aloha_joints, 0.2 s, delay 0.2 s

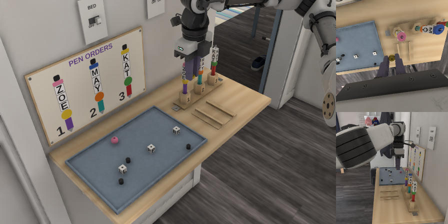R joints 52 108 -75 115 -68 95 -115, 650 69 157, 0 0 -100, 2 -100 0, 17. Torso joints 557. Camera 170 684 670, 52 -56 -65, -73 -68 -1
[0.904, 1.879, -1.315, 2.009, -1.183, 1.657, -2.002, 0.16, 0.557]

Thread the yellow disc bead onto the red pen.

[1.087, 1.846, -1.262, 1.887, -1.208, 1.765, -2.301, 0.00, 0.558]
